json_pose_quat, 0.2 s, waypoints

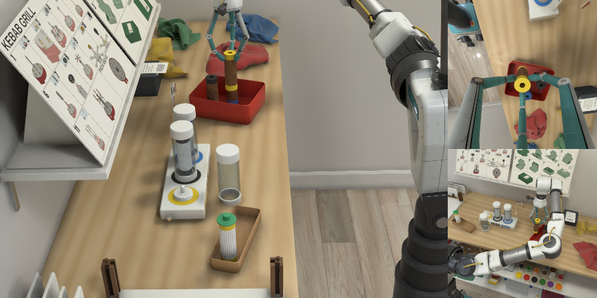R 527 -425 217, 0 0 -100, 79 -61 0, 30, tips 0 -21 199, 18 10 199, -19 12 199. Base. Camera 401 1331 1042, 8 -84 -54, -100 -6 -5
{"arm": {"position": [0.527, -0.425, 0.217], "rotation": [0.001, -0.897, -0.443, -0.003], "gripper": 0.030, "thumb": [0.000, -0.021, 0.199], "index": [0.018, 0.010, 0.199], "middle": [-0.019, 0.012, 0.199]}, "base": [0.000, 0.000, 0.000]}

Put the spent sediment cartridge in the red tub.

{"arm": {"position": [0.517, -0.459, 0.192], "rotation": [-0.003, -0.907, -0.422, 0.001], "gripper": 0.015, "thumb": [0.000, -0.011, 0.196], "index": [0.005, 0.003, 0.194], "middle": [-0.006, 0.004, 0.194]}}
